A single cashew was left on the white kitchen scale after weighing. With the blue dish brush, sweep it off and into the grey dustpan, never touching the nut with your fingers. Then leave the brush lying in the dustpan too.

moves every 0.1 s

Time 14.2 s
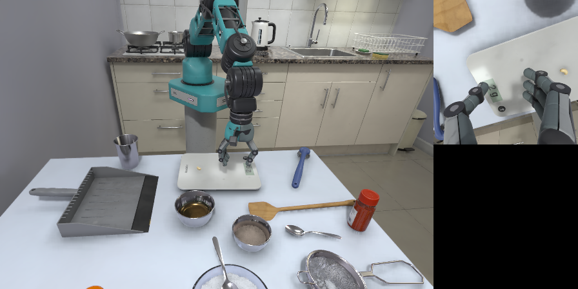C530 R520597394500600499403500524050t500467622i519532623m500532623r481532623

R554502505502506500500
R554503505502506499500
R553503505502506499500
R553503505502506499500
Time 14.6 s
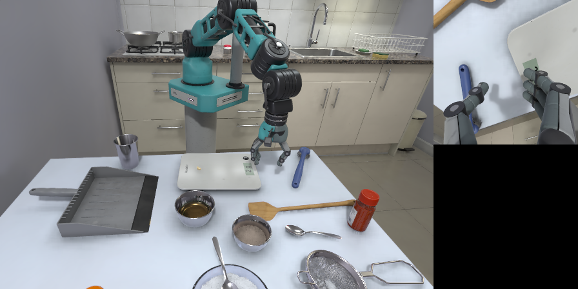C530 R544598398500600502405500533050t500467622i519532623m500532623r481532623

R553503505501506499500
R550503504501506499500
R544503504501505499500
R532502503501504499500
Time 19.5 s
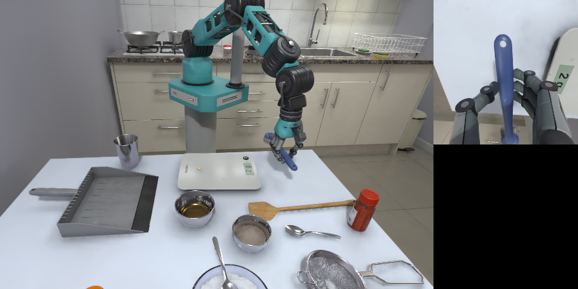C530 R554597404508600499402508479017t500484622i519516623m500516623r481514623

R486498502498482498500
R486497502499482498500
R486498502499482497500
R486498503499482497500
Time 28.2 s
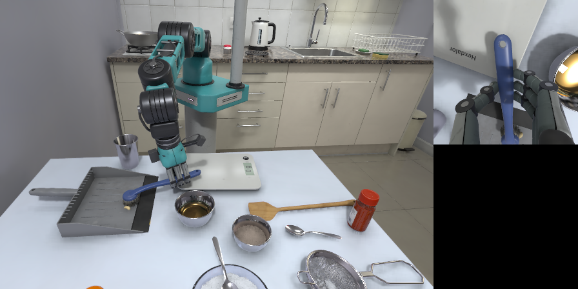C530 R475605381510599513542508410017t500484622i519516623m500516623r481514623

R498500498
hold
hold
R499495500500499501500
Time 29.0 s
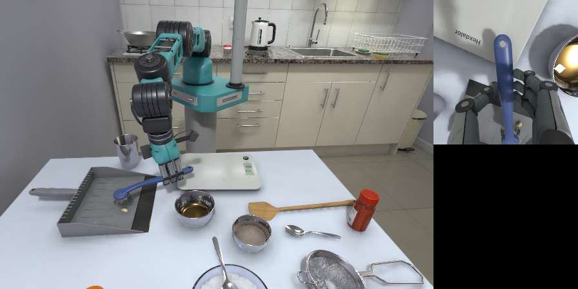C530 R469601380507599512550507414017t500484622i519516623m500516623r481514623

R469500499496484504500
R468503500496483504500
R468504500495482504500
R467506499495482503500
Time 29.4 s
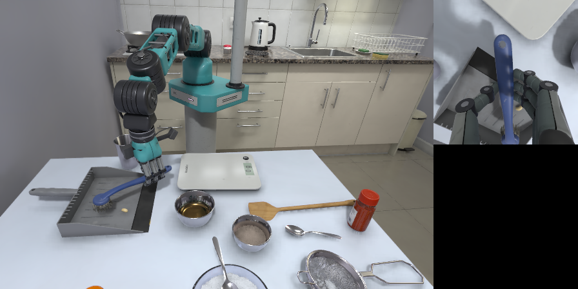C530 R455602379499600506570505429017t500484622i519516623m500516623r481514623

R469508499495483503500
R471510500495485503500
R476511500496487502500
R483513500497491501500
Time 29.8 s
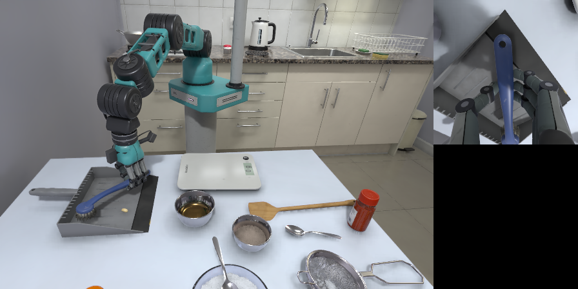C530 R442606378495600499585503447017t500484622i519516623m500516623r481514623

R492515499498495501500
R497512499
R499508500
R500504500
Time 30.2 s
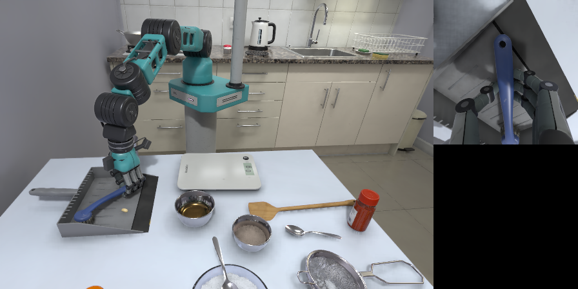C530 R440611378495600497587503451017t500484622i519516623m500516623r481514623

hold
hold
Rt500512495i500494498m500493497r500494498
R500499500t500504498i500498499m500498499r500498499
Rt500499500i500501500m500501500r500501500
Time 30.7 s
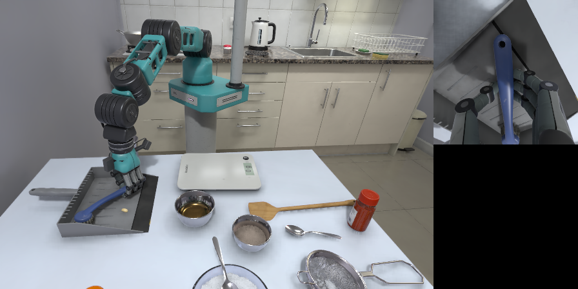C530 R440611378495600497587503451018t500484622i519516623m500516622r481514623

R500498500
Ri500501500m500501500r500501500
R500498500t500499500i500501500m500501500r500501500
R500494500t500497500i500503500m500503500r500503500
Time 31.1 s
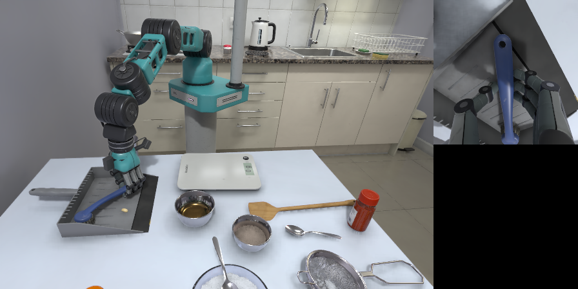C530 R440610378495600497587503451021t500482622i519518623m500518623r481516624

R499489500500499500500t500492499i500507500m500507500r500509499
R496481501500497500500i500507500
R492475502501495500500i500504500m500504500
R485476503501491500500t500498500i500501500r500502500
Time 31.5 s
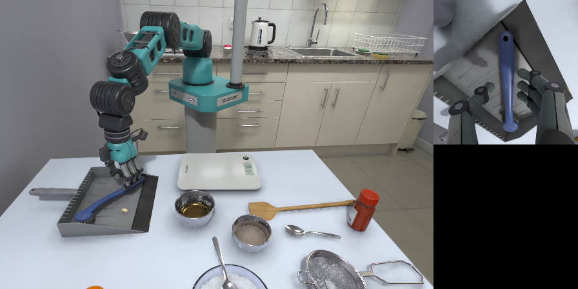C530 R438603378495600497589503454033t500476621i519524623m500524623r481523623

R478482504502486501500
R474487505502483501500
R472492506503482501500
R471495507503482502500
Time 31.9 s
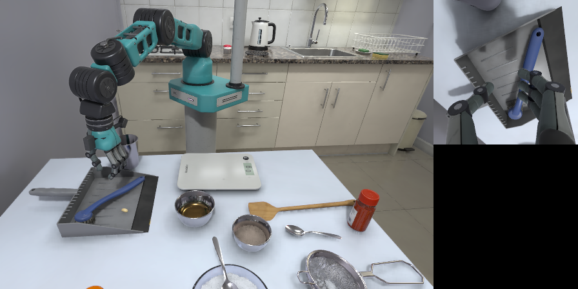C530 R427596380494600499597506477034t500475622i519524623m500524623r481524623

R471496506502482502500
R473497505501483502500
R476499506501485502500
R482499504501488502500
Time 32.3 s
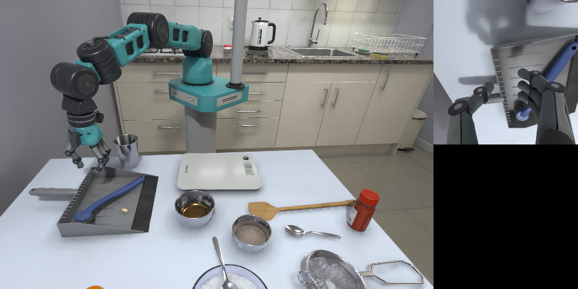C530 R415595382491600499600509503034t500475622i519524623m500524623r481524623

R488500503501493501500
R495500501
R498500500500499500500
hold
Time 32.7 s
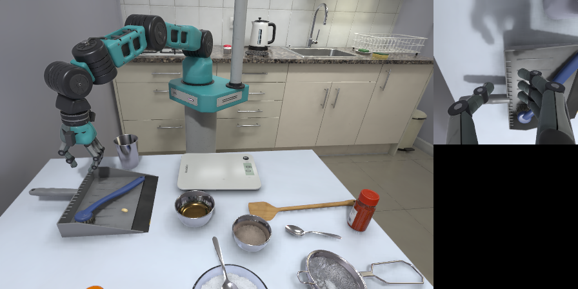C530 R412595383490600499599510509034t500475622i519524623m500524623r481524623

R500500500
R501500500t500501500i500499500m500499500r500499500
R501504500t500505500i500495500m500496500r500495500
R500509500
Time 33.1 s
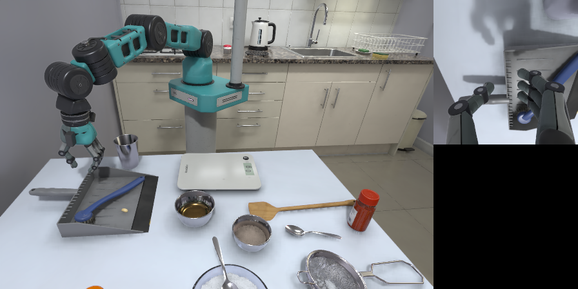C530 R412596383490600499599510509032t500476622i519523623m500523623r481523623

R500515500500500501500t500505500i500495500m500496500r500495500
R500520500t500505500i500495500m500496500r500495500
R501522500t500505500i500495500m500496500r500495500
R500519500t500504500i500495500m500496500r500495500
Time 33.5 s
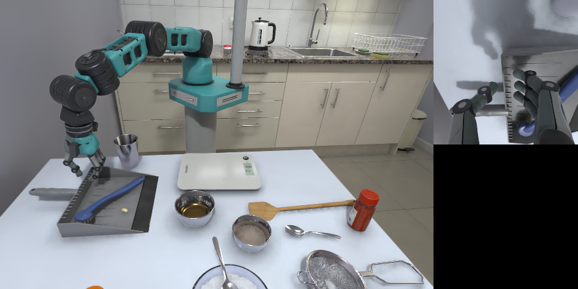C530 R412604383489599499599511509022t500482622i519517623m500518623r481517623

R500514500t500505500i500495500m500496500r500495500
R499508500t500504500i500495500m500496500r500495500
R500504500t500504500i500495500m500496500r500495500
Rt500504500i500495500m500496500r500495500
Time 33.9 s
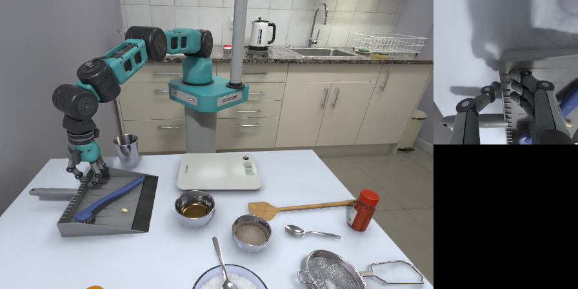C530 R412608383489599499599511509013t500486622i519511623m500514623r481511623

Rt500504500i500495500m500496500r500495500
Rt500505500i500495500m500496500r500495500
Rt500499500i500495500m500496500r500495500
Ri500496500m500496500r500496500
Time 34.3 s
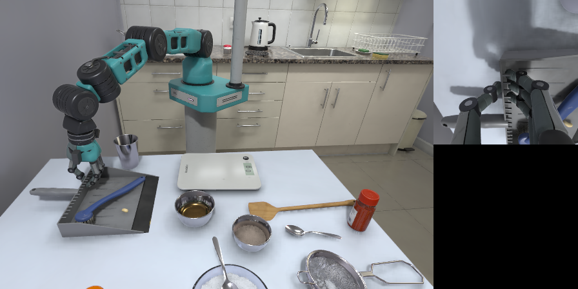C530 R412608383489599499599511509005t500489622i519506623m500509623r481506623

Rm500496500
Ri500499500m500496500
Rt500501500m500498500
Rt500510496i500495497m500497498r500495497
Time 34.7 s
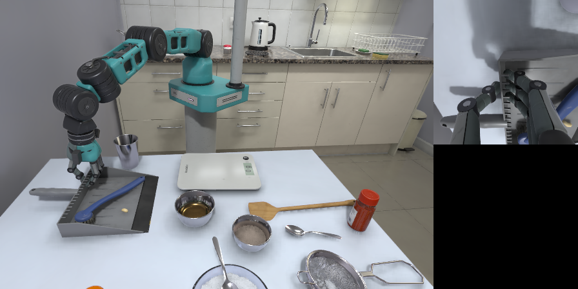C530 R412608383489599499599511509003t500487622i519504623m500505623r481504623

Rt500518491i500490495m500493496r500491495
Rt500523487i500487494m500490495r500487494
R499499500t500521488i500488494r500488494
Ri500488494m500492496
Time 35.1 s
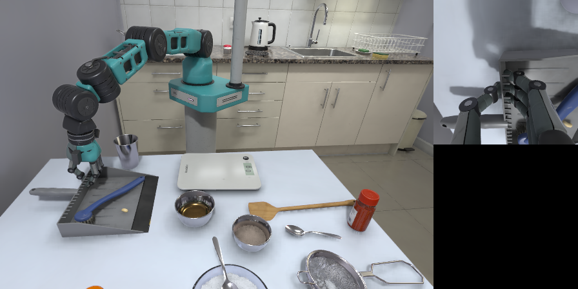C530 R412608383489599499599511509000t500490621i519503623m500503621r481503623

hold
hold
R501500500500502500500
R502500500500505499500
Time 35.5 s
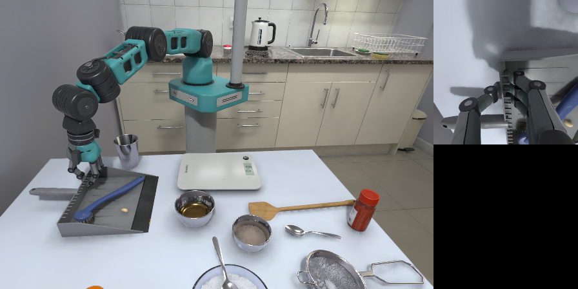C530 R412608383490599499599510507000t500490621i519503623m500503621r481503623

R504499501500509498500
R505499501500513498500
R507499501500516498500r500486493
R509500500500517497500
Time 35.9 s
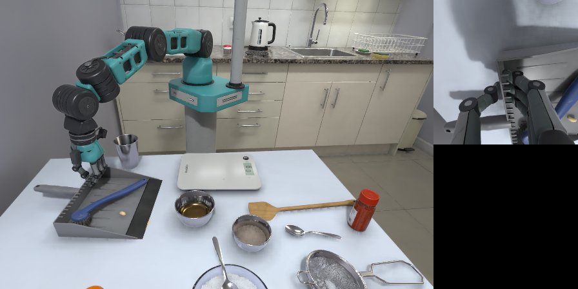C530 R415608384493600501599507487000t500490621i519501622m500503621r481504623

R509499499499517497500
R510500498499518497500
R511499497499518497500
R511500497499518497500
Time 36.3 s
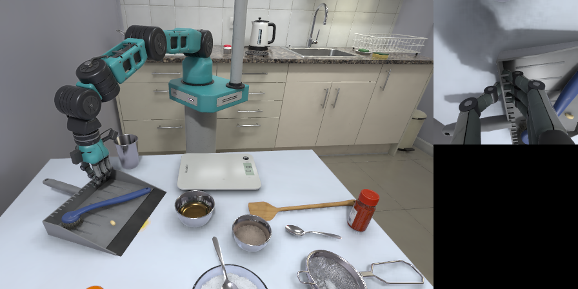C530 R420608383498600500592502462000t500491621i519501622m500503621r481504623

R511499496499518497500
R512500495499518498500
R512500493499518498500
R513499492498518497500i500491495r500484492
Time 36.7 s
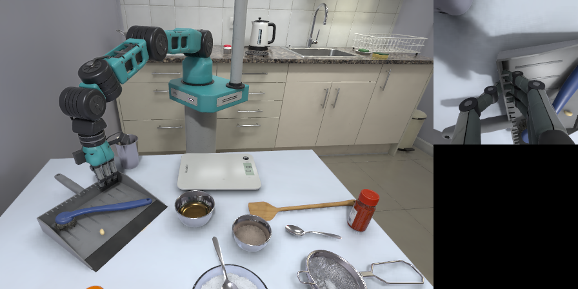C530 R425608380502600498579497438000t500491621i519501622m500503621r481504623

R512500492497518497500
R513500491497517498500
R513500489497517498500
R514499488497518497500
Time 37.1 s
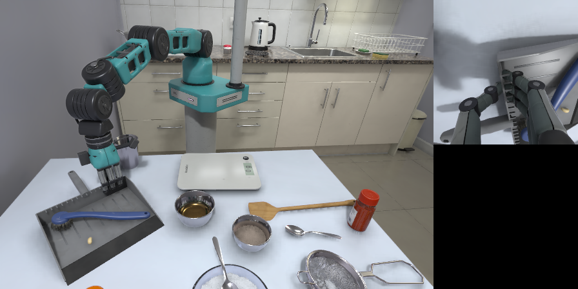C530 R431608376505600493560491420000t500491620i519501622m500503621r481504623

R513500487496518497500
R513500487496517498500
R512500487496515498500
R511500488496514498500
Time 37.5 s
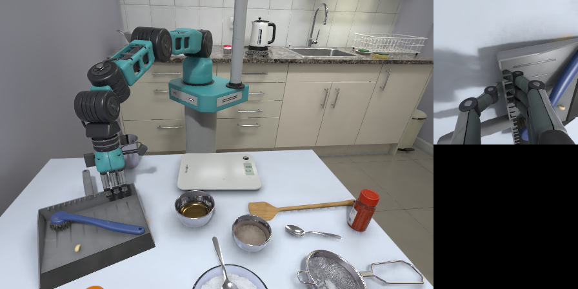C530 R437608370506599486538484409000t500491620i519501622m500503621r481504623

R508500491496511499500
R505500494498507499500
R502500497499503499500
Rt500519490r500483491
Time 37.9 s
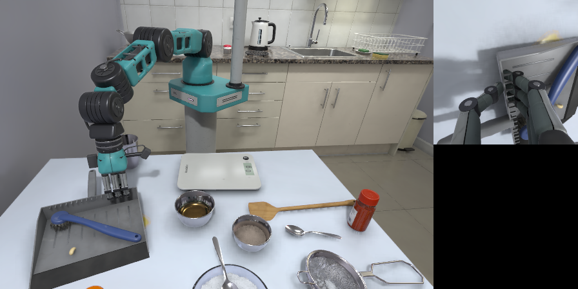C530 R439608368506598482530481407000t500491620i519502622m500503622r481504623

hold
hold
R500499500t500510496i500495498m500495498r500491496
Rt500500499i500499500m500499500r500500501
R500498500t500499500i500501500m500501500r500501500
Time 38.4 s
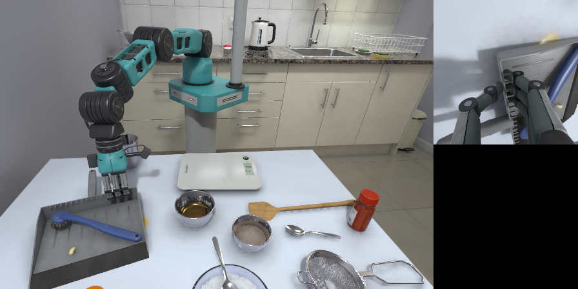C530 R439608368506598482530481407000t500490621i519502623m500504622r481505624

R500498500
R500495500t500500499i500501499m500501499r500501499
R500489500t500500499i500501499m500501499r500501499
R500479501t500496500i500505500m500505500r500505500
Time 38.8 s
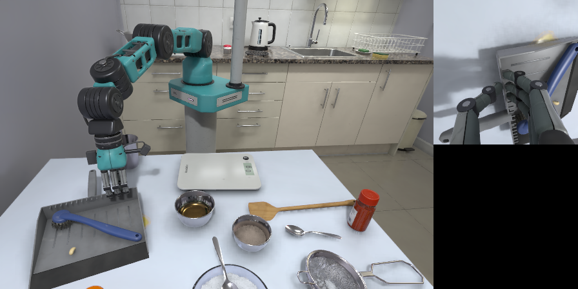C530 R439604368506598482530481407002t500488620i519504622m500505621r481506623

R500471502t500490500i500513500m500511501r500511499
R502464505t500487501i500516501m500514502r500514500
R503461509t500486501i500516501m500515501r500515500
R504463512t500486501i500515501m500514501r500514500
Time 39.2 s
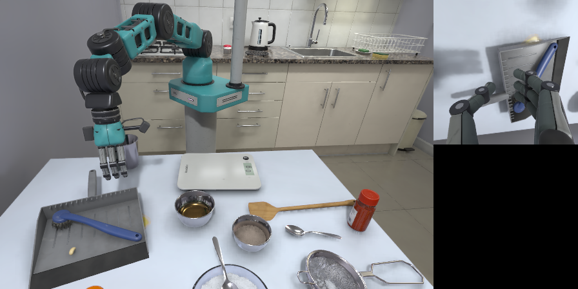C530 R440588371506598482530481407029t500476621i519520623m500520623r481521623

R503468514t500486500i500513500m500513500r500513500
R503476511t500487500i500513500m500513500r500512500
R502485507t500491500m500509500
R501493504t500496500
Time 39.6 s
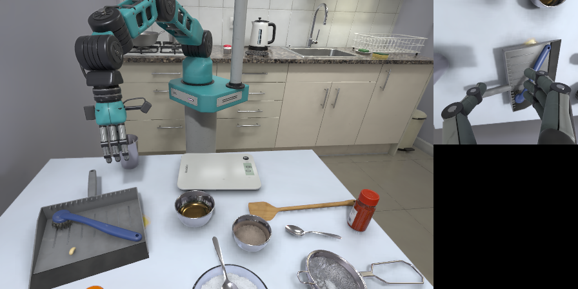C530 R441579375506598482530481407055t500463622i519533623m500533623r481533623

Rt500499500
Rt500501500
hold
hold
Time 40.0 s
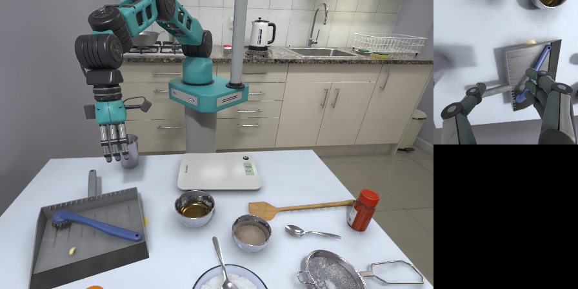C530 R441579375506598482530481407056t500463622i519535623m500534623r481534623

hold
hold
hold
hold
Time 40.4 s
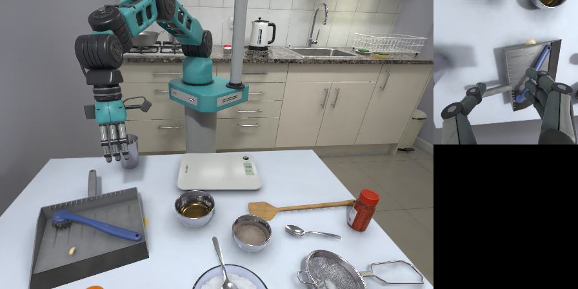C530 R441579375506598482530481407056t500464622i519535623m500534623r481534623

done
